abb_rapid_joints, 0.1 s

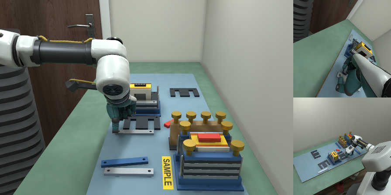R joints 10 57 65 93 -82 -86, 361 -540 32, -1 0 -100, 48 88 0, 15, tips 17 25 106, 17 68 108, 6 44 74, -10 40 66, -21 39 60. Torso joints 385. Base. Camera 168 -1111 398, 41 81 -41, 89 -46 -1
MoveAbsJ [10.2,57.5,65.3,93.5,-82.1,-86.3], vmax, fine, tool0;
g_MoveTo 15.4;
Set_thumb [16.9,25.5,106.5];
Set_index [17.4,68.1,107.7];
Set_middle [6.1,43.7,74.0];
Set_ring [-9.9,40.4,65.9];
Set_little [-20.9,39.2,59.5];
Set_torso [385.2];
Set_base [0.0,0.0,0.0];

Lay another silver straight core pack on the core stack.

MoveAbsJ [10.6,56.8,64.5,92.6,-81.4,-86.7], vmax, fine, tool0;
g_MoveTo 15.8;
Set_thumb [17.0,25.3,106.6];
Set_index [17.0,68.8,108.2];
Set_middle [6.4,43.8,73.9];
Set_little [-20.6,39.2,59.7];
Set_base [0.1,0.0,0.0];
